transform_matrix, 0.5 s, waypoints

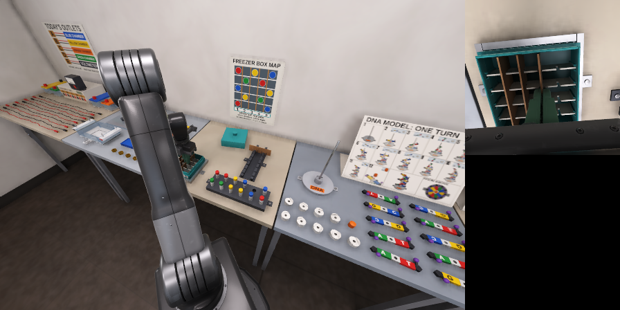R 561 -94 851, 0 0 -100, -76 -64 0, 1. Base. Camera -92 -36 1443, 67 -32 -67, -43 -90 0
matrix: 0.645 -0.764 -0.002 0.561 -0.764 -0.645 -0.004 -0.094 0.001 0.004 -1.000 0.851; gripper: 0.001
base: 0.000 0.000 0.000

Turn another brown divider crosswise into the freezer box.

matrix: 0.645 -0.764 -0.001 0.561 -0.764 -0.645 -0.005 -0.094 0.003 0.004 -1.000 0.851; gripper: 0.015
